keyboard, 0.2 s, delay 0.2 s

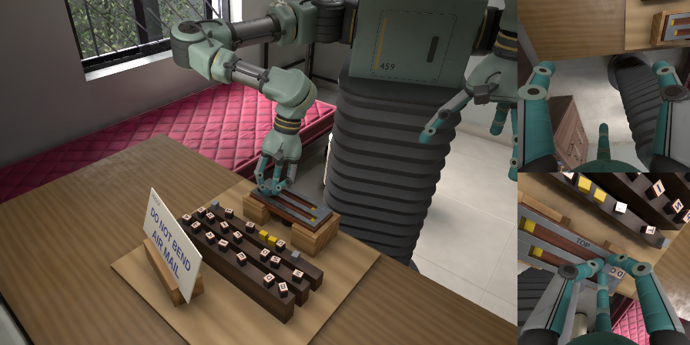R 36 542 700, -18 97 -16, -75 -3 66, 11, tips 0 -9 147, 15 7 149, -15 6 148. L 367 314 527, 0 100 0, -95 0 30, 142, tips 0 82 147, 71 -41 147, -71 -41 147. Base. Camera 659, 0 58 82, 100 0 0

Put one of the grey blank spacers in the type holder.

R> d1 w1 i2 l2 x11
